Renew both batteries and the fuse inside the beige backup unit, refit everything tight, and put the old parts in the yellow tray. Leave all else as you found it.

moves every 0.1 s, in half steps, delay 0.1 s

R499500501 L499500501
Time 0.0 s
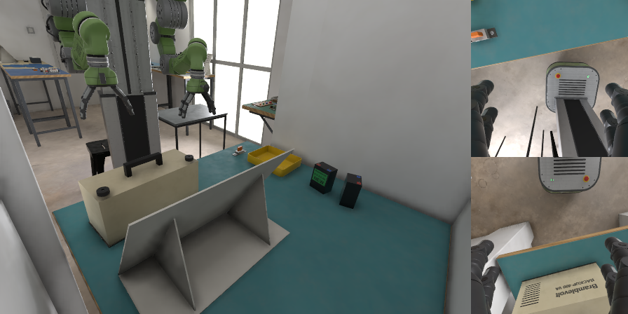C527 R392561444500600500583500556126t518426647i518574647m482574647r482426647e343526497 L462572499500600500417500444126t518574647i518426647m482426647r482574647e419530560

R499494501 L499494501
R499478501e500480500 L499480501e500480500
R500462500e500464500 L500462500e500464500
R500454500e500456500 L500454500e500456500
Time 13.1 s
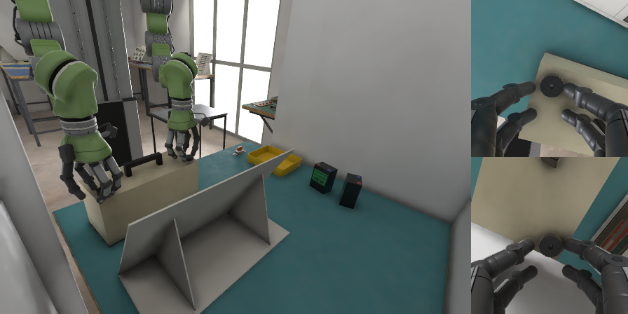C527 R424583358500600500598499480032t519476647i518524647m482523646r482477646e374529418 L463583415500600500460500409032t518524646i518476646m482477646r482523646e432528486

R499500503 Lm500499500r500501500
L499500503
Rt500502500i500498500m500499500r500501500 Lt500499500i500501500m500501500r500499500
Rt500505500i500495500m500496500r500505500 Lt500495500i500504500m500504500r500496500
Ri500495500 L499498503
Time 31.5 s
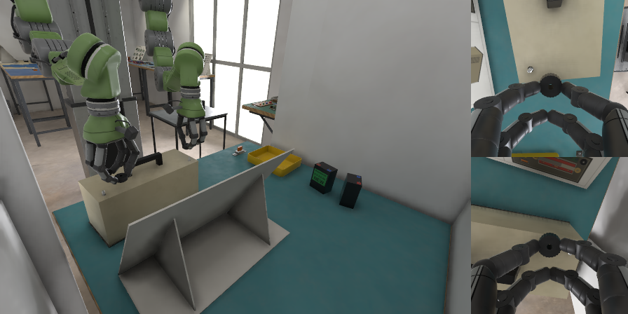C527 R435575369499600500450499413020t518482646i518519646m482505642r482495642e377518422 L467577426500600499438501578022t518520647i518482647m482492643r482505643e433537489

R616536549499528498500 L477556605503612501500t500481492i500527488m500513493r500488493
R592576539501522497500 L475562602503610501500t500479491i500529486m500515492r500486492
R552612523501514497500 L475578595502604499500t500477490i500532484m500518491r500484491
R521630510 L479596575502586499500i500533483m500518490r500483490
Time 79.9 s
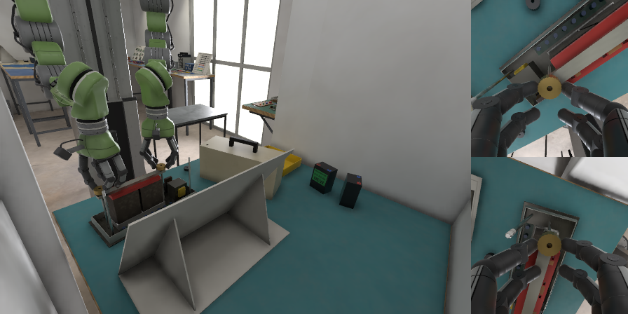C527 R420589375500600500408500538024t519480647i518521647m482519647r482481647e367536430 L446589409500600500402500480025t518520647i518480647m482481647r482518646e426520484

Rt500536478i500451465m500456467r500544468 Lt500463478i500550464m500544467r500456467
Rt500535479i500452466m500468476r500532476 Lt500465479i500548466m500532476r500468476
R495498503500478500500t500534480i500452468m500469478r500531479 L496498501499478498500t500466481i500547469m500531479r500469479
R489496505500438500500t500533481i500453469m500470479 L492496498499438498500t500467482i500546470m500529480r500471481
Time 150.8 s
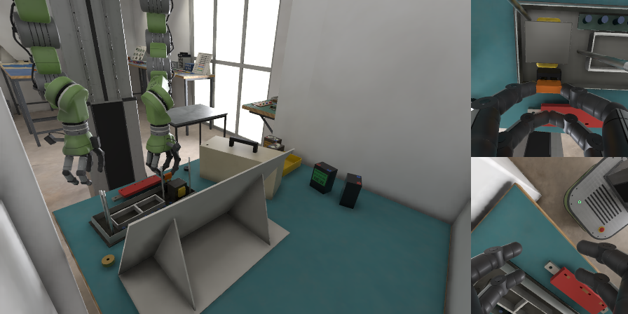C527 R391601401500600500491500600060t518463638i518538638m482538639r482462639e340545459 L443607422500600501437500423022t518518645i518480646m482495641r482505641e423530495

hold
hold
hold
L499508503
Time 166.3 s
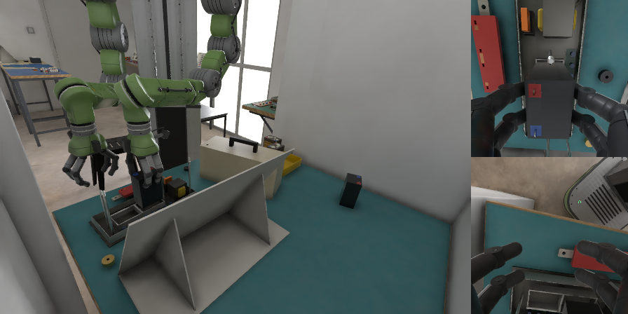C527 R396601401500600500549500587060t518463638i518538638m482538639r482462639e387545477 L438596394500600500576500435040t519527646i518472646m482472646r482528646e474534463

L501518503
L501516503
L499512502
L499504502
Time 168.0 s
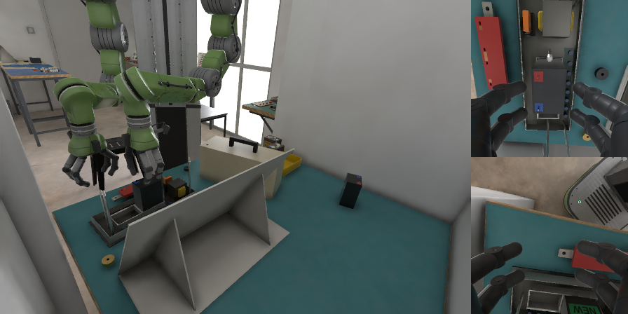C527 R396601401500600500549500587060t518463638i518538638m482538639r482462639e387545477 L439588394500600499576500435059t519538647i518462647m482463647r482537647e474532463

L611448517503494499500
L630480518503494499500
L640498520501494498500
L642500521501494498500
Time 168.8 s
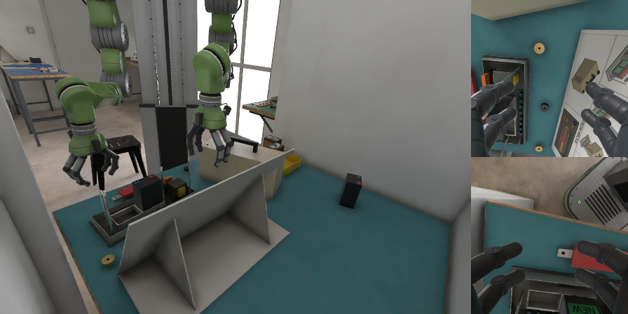C527 R397601401500600500549500587060t518463638i518538638m482538639r482462639e387544477 L488576401498600499581501441084t519550647i518450647m482450647r482549647e485527477

L640498520501494496500
L640500520501494498500e520488482
L640500520501494498500e527486474
Re500504500 L640500522501494496500e536486469
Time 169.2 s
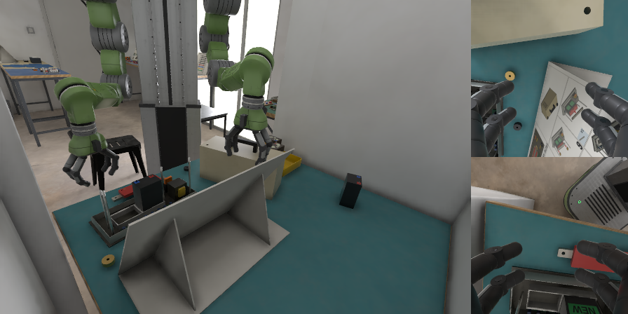C527 R397601401500600500549500587060t518463638i518538638m482538639r482462639e387545477 L517576405499600500583501444084t519550647i518450647m482450647r482549647e489526475

L640500522501494496500
L640500522501494498500
L640498520499494497500
L640500522501492498500
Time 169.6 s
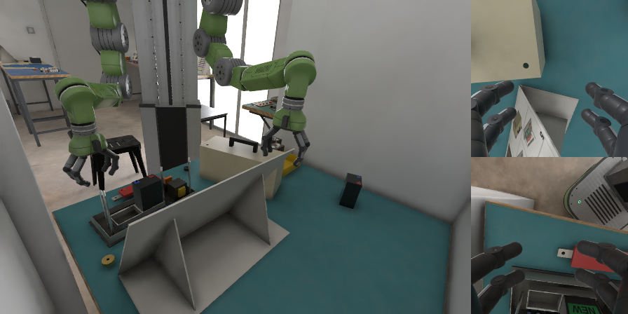C527 R397601401500600500549500587060t518463638i518538638m482538639r482462639e387545477 L545576409499600500585501448084t519550647i518450647m482450647r482549647e498523468

L640498522501494496500
L640498522500494496500
L640498522499494497500
L640498522499494497500
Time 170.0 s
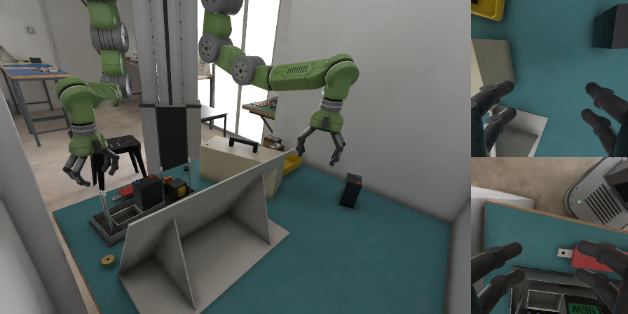C527 R397601401500600500549500587060t518463638i518538638m482538639r482462639e387545477 L574576413499600500588501452084t519550647i518450647m482450647r482549647e515520460

L640500520499494497500
L631508521500494496500
L597540516
L556574511499496497500
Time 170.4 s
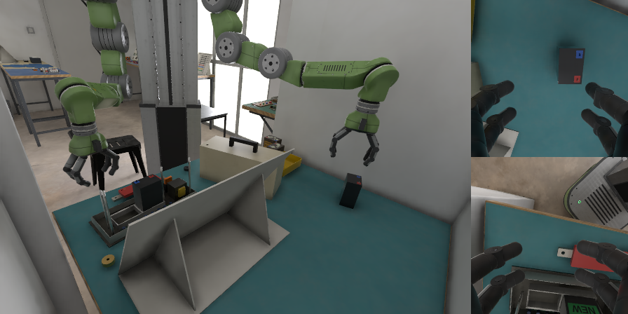C527 R397601401500600500549500587060t518463638i518538638m482538639r482462639e387545477 L603577417498600500590502456084t519550647i518450647m482450647r482549647e536511455

L521574506499498497500
L505550504
L497526503
hold
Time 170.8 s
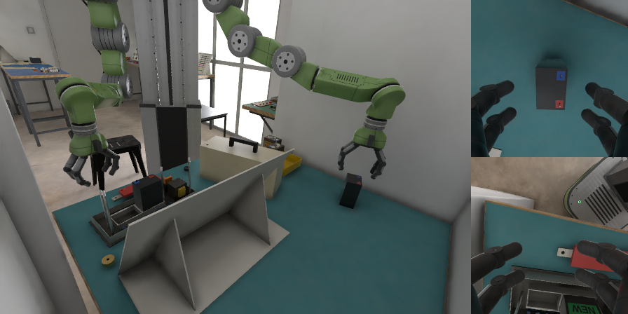C527 R397601401500600500549500587060t518463638i518538638m482538639r482462639e387545477 L611590418499600501590501457084t519550647i518450647m482450647r482549647e544510453

hold
hold
hold
hold
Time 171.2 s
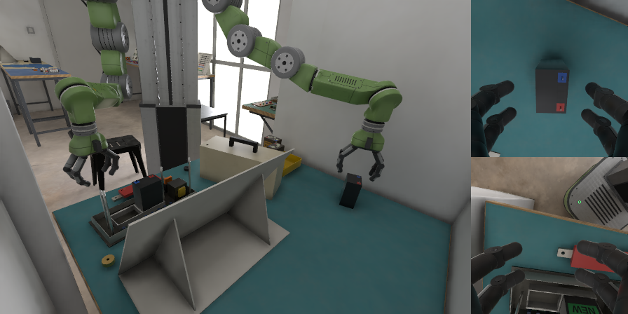C527 R397601401500600500549500587060t518463638i518538638m482538639r482462639e387545477 L610591418500600500590500457084t519550647i518450647m482450647r482549647e544511453

hold
L496496500
hold
hold
hold
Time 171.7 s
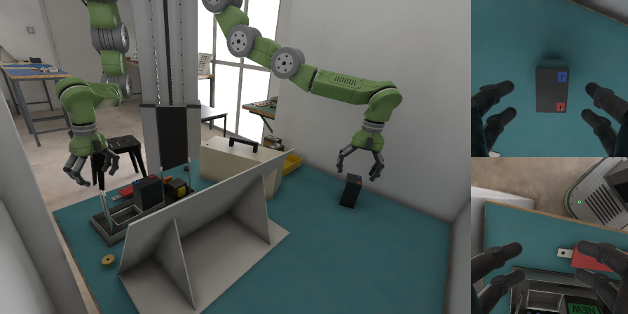C527 R397601401500600500549500587060t518463638i518538638m482538639r482462639e387545477 L610591418500600500590500457084t519550647i518450647m482450647r482549647e543511453

L500512500t500493500i500505500m500505500r500495500
L500526500t500487500i500511500m500511500r500489500
L501540498i500512500m500512500r500488500
L501546498i500512500m500512500r500488500
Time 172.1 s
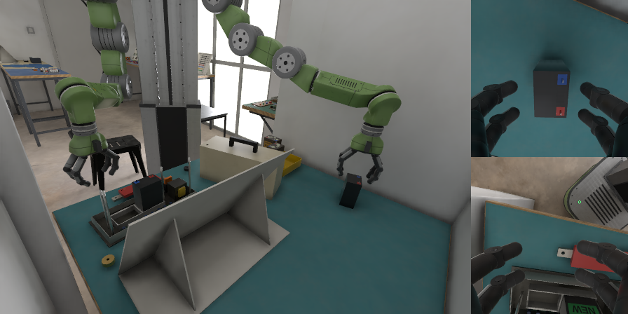C527 R397601401500600500549500587060t518463638i518538638m482538639r482462639e387545477 L611595418499600500590501457068t519541647i518457647m482457647r482543647e545511452

L500540500t500492500i500512500m500512500r500488500
L497528501t500489500i500512500m500512500r500488500
L497514501t500495500i500503500m500503500r500499500
Lt500490497i500515496m500515496r500485496
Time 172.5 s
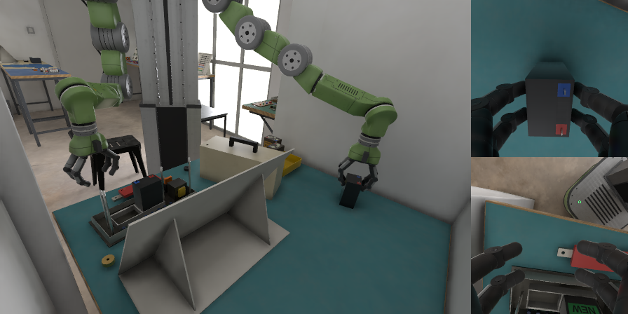C527 R397601401500600500549500587060t518463638i518538638m482538639r482462639e387545477 L611603417499600500590501457045t519530647i518470647m482470647r482530647e548509450

Lt500478492i500535486m500535486r500465486
Lt500465484i500550472m500550472r500450472
Lt500464483i500551471m500551471r500448470
Li500550471m500550471r500449470
Le492514503
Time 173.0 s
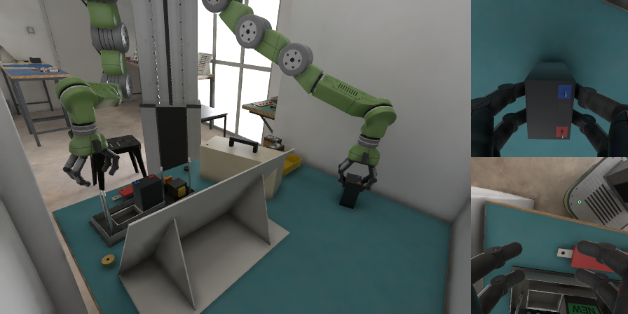C527 R397601401500600500549500587060t518463638i518538638m482538639r482462639e387545477 L611603417500600500590500457040t519528645i518472646m482472646r482528646e549508450

Le489522506
Le490520505
L497492501
L497486501
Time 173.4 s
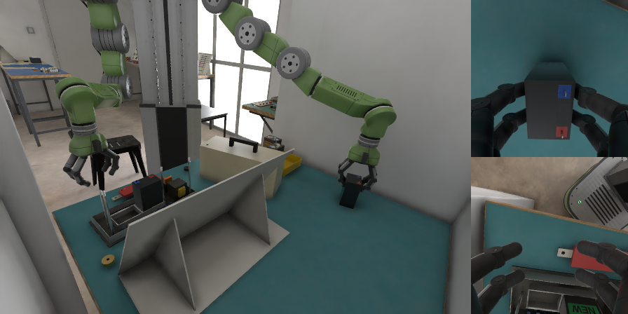C527 R397601401500600500549500587060t518463638i518538638m482538639r482462639e387546477 L611603417500600500590500457040t519528645i518472646m482472646r482528646e548511451

Re501498498 L497468501e484526509
Re501496498 L497440501e476536512
L497412503
L497376503
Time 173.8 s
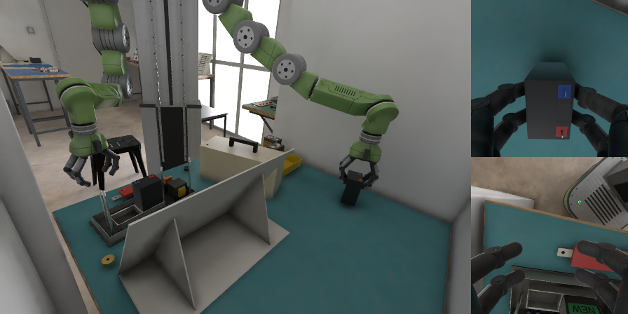C527 R397601401500600501549500587060t518463638i518538638m482538639r482462639e387546477 L611599417500600500590501457040t519528645i518472646m482472646r482528646e544517453

L487358501500506500500
L461360500500518500500
L427388500502534501500
L393424499502552501500
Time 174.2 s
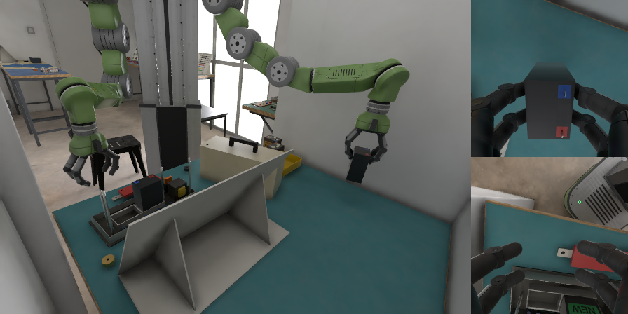C527 R397601401500600500549500587060t518463638i518538638m482538639r482462639e387545477 L608573418501600500588499452040t519528645i518472646m482472646r482528646e539518454

L370460499501566503500
L359482499501572503500
L356492500501572503500
Re501498498 L356496500503572503500e410528532
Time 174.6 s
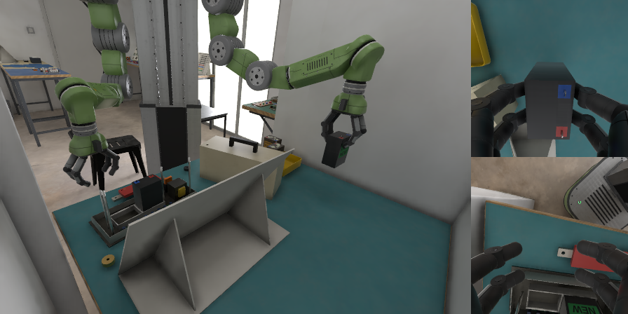C527 R397601401500600500549500587060t518463638i518538638m482538639r482462639e387545477 L583563417501600499560499420040t519528645i518472646m482472646r482528646e521524459

L356498500503574503500e413524535
Re501498498 L360498497501574503500e415506542
L357498498501574503500e419496548
Re500502500 L355498498501572503500e427494551
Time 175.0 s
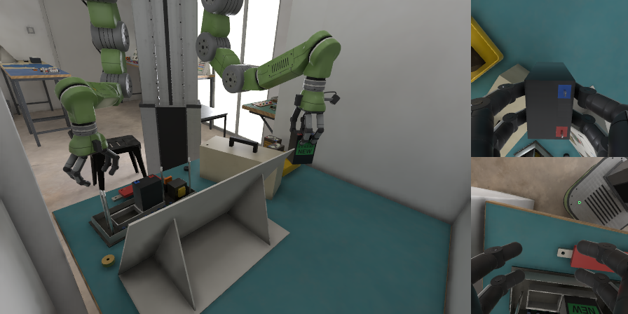C527 R397601401500600500549500587060t518463638i518538638m482538639r482462639e387545477 L554563416501600500512499401040t519528645i518472646m482472646r482528646e502528467

L357496494501572503500e441492548
Re500500500 L357498487501574503500e453490544
L360498480501574503500
L360498474501574503500
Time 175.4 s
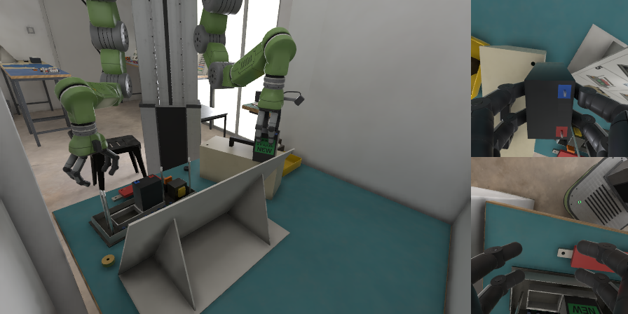C527 R397601401500600500549500587060t518463638i518538638m482538639r482462639e387545477 L525563414501600500461500408040t519528645i518472646m482472646r482528646e489528478

Re500502500 L360498467501574503500e489476513
Re500504500 L362498464501574503500e494472498
L364498458499574502500e495482479
L364496454499574504500e492492460
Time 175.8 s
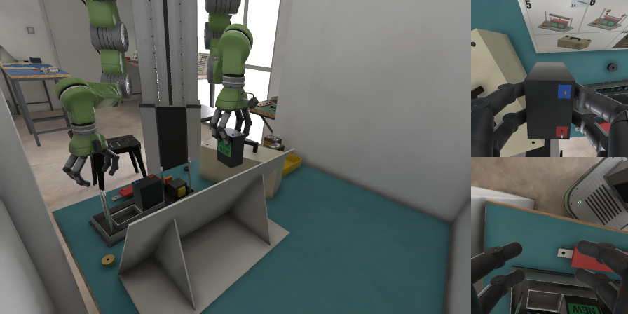C527 R397601401500600500549500587060t518463638i518538638m482538639r482462639e387545477 L497564408501600501420501440040t519528645i518472646m482472646r482528646e486524480

L365494450499574504500e484492447
L365494450499574502500e474490439
L368496449499572502500e466488433
L365496450499572504500e457486430
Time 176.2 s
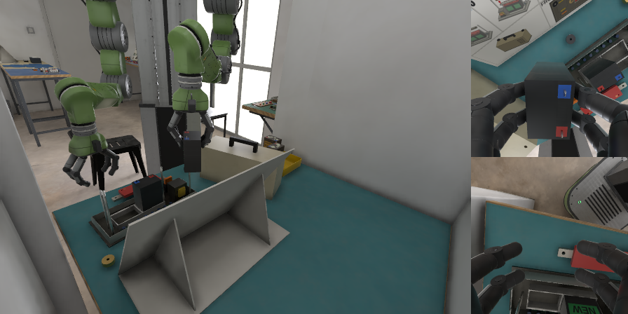C527 R397601401500600500549500587060t518463638i518538638m482538639r482462639e387545477 L469564397501600501401501488040t519528645i518472646m482472646r482528646e482522470

L367494451499572504500e450484429
L367492451499574504500e440476427
L374502453497570503500e440476434
L397524462497558503500
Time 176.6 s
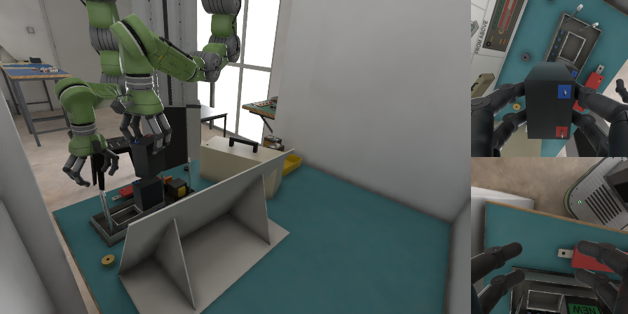C527 R397601401500600500549500587060t518463638i518538638m482538639r482462639e387546477 L442565386501600502408500539040t519528645i518472646m482472646r482528646e472519454

L428542474497540501500
L464542488497520503500
L490530498
L503512503
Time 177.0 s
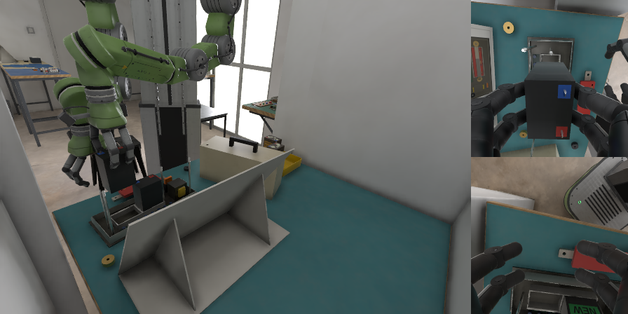C527 R396601401500600500549500587060t518463638i518538638m482538639r482462639e387546477 L426573379501600501424500565040t519528645i518472646m482472646r482528646e463518446

L503498503
hold
L499496502500500500500
hold
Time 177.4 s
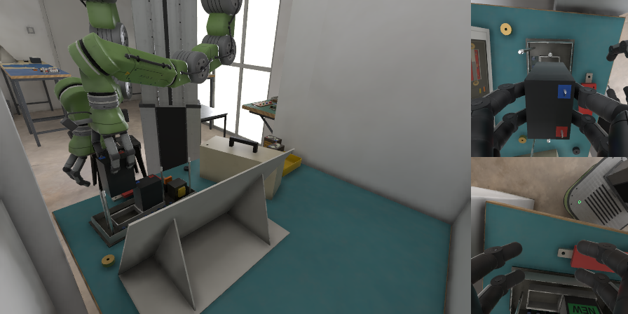C527 R397601401500600500549500587060t518463638i518538638m482538639r482462639e387546477 L426575380500600500424500565040t519528645i518472646m482472646r482528646e464520447

hold
hold
hold
L505492504
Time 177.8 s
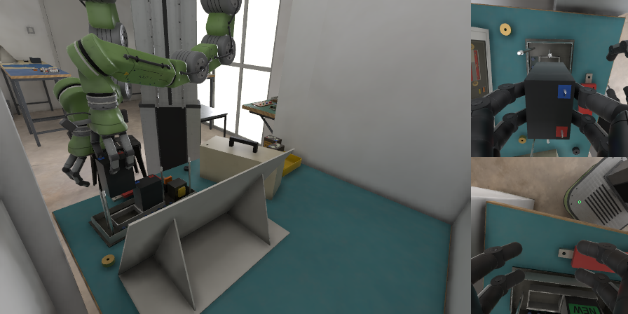C527 R396601401500600500549500587060t518463638i518538638m482538639r482462639e387546477 L426575380500600500424500565040t519528645i518472646m482472646r482528646e464519446

L505492504
hold
hold
L502510505
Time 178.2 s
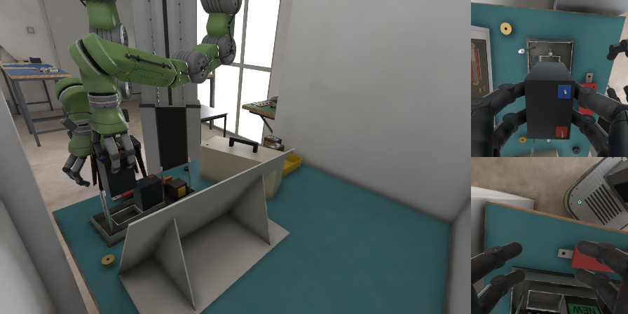C527 R396601401500600500549500587060t518463638i518538638m482538639r482462639e387546477 L426575380500600500424500565040t519528645i518472646m482472646r482528646e464519447

L504532506
L504562506
L503578503
L502580505
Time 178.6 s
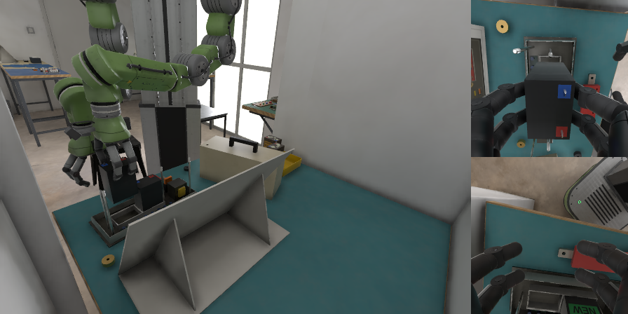C527 R396601401500600500549500587060t518463638i518538638m482538639r482462639e387546477 L427582380500600500424500565040t519528645i518472646m482472646r482528646e464522447

L501568503
L501546503
L501530503
L501522503
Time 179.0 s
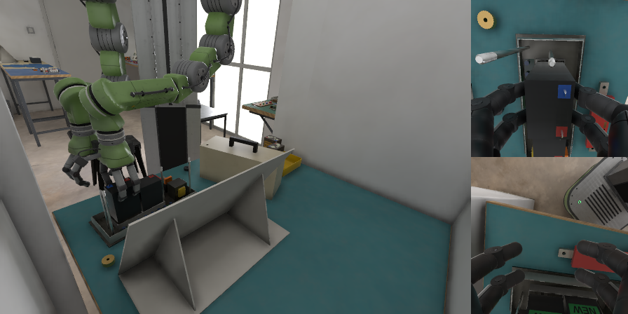C527 R396601401500600500549500587060t518463638i518538638m482538639r482462639e387546477 L427598380500600501424500565040t519528645i518472646m482472646r482528646e464527447

L501518503
L501508503
hold
hold
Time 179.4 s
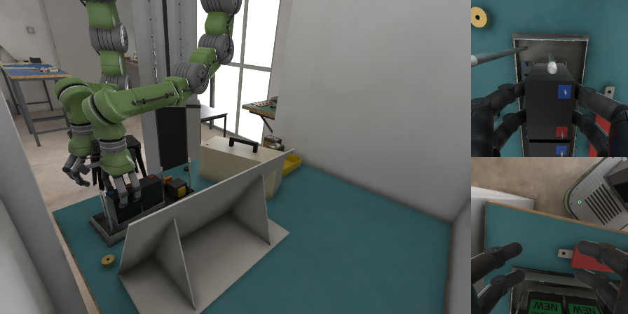C527 R396601401500600500549500587060t518463638i518538638m482538639r482462639e387546477 L427602380500600500424500565040t519528645i518472646m482472646r482528646e464528447

Rt500503497i500498498m500498498r500502498 L501502503t500482494i500529490m500529490r500471490
Rt500503499i500494499m500495499r500505499 L501500503t500501500i500501500m500501500r500499500
Rt500501499i500498497m500498497r500502497 L501498503i500499500m500499500r500501500
Rt500501501i500498500m500498500r500502500 L501496503t500501500i500499500m500499500r500501500
Rt500504499i500493498m500493498r500507498 L501484503t500501500i500499500m500499500r500501500
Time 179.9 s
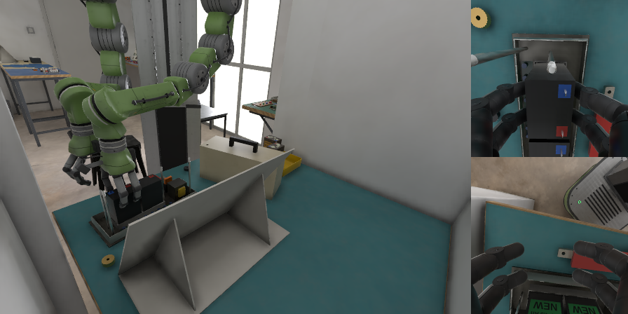C527 R396601401500600500549500587053t518465637i518534636m482534636r482465637e387546477 L426602380500600500424500565045t519530646i518469646m482470646r482530646e464528447

Rt500500498i500501500m500501500r500499500 L505466504t500502500i500498500m500498500r500501500
Rt500502500i500495498m500496498r500504498 L517436506t500509500i500491500m500491500r500509500
Rt500498500i500504499m500504499r500496499 L533416509t500514501i500486500m500485500r500516500
Rt500499499 L555412513t500518500i500482500m500482500r500521499
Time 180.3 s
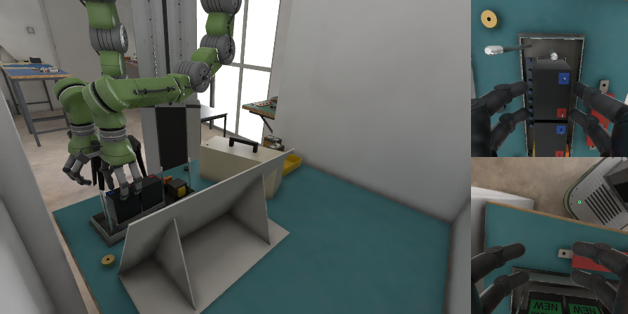C527 R396601401500600500549500587048t518467636i518531635m482532635r482468636e387546477 L428593381500600499424500565055t519536646i518465646m482465646r482535647e465527448

L567422515t500516500i500483500m500483500r500518499
L557442513r500510500
L538464508i500494500m500494500
L519484505
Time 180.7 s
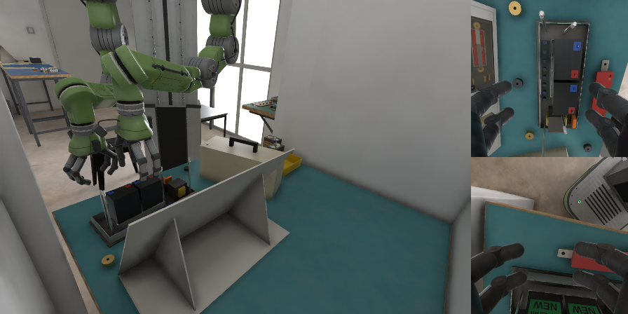C527 R397601401500600500549500587053t518465635i518535635m482535635r482465635e387546477 L440579383499600499424500565092t519554646i518446646m482446646r482555646e471524453

hold
hold
hold
hold
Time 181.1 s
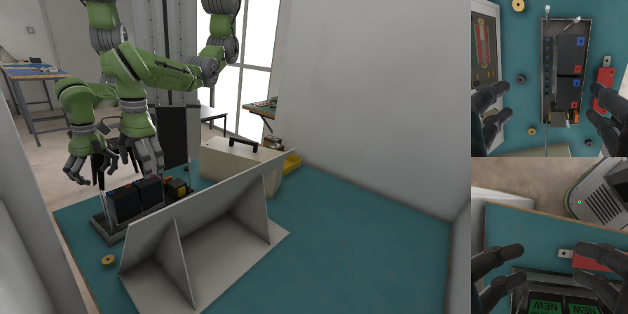C527 R396601401500600500549500587053t518465635i518535635m482535635r482465635e387546477 L441578383500600500424500565093t519554646i518445646m482445646r482555647e472523454

hold
hold
hold
L499500502
hold
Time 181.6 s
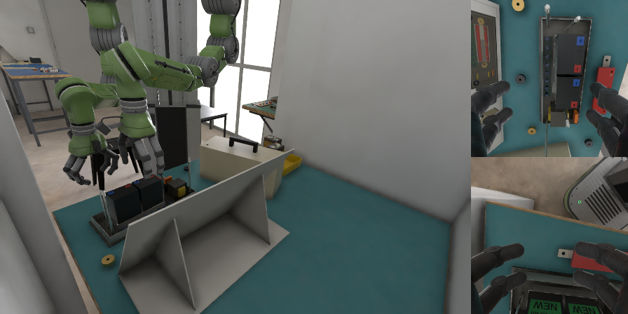C527 R396601401500600500549500587053t518465635i518535635m482535635r482465635e387546477 L441578383500600500424500565093t519554646i518445646m482445646r482555647e472523454

hold
hold
B499498503
B495492512
B490483526
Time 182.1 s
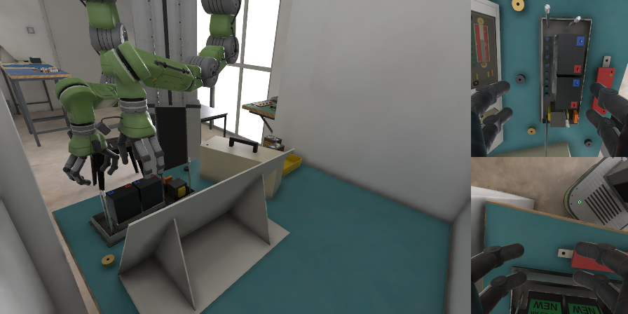C527 R397601401500600500549500587053t518465635i518535635m482535635r482465635e387546477 L441578384500600500424500564093t519554646i518445646m482445646r482555647e472523454

B485473540
B481465553
B477458563
B475453570
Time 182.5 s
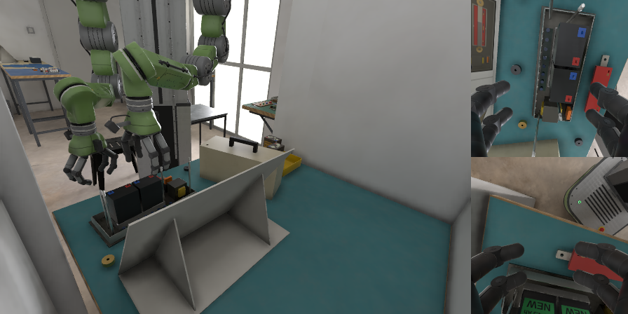C527 R396601401500600500537500593053t518465635i518535635m482535635r482465635e378546476 L442578390500600500416500554093t519554646i518445646m482445646r482555647e465523462

B473449575
B473448578
B474448578
B475451574
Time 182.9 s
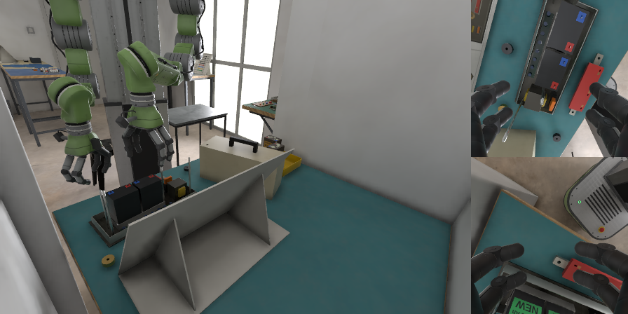C527 R393601401500600500516500599053t518465635i518535635m482535635r482465635e360546470 L441578400500600500406500535093t519554646i518445646m482445646r482555647e448523474

B476454569
B479461560
B482467550
B486476537
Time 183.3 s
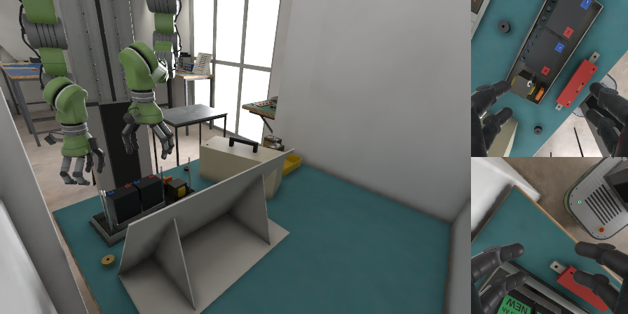C527 R391601400500600500497500600053t518465635i518535635m482535635r482465635e345546461 L438578407500600500401500516093t519554646i518445646m482445646r482555647e431523483

B491485523
hold
hold
hold
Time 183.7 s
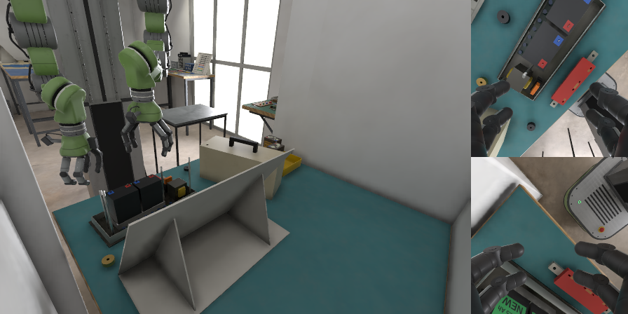C527 R390601399500600500492500600053t518465635i518535635m482535635r482465635e340546457 L437578410500600500401500511093t519554646i518445646m482445646r482555647e424523486

hold
hold
hold
hold
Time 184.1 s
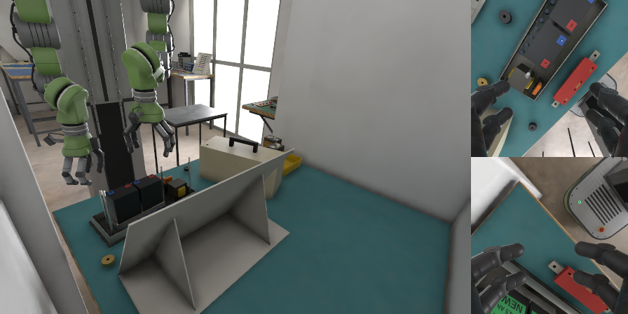C527 R391601399500600500492500600053t518465635i518535635m482535635r482465635e340546457 L438578410500600500401500511093t519554646i518445646m482445646r482555647e424523485

hold
hold
L502500503500498500500t499498501i500501500m500501500r500499500
L498502504500488500500t499495500i500505500m500505500r500495500
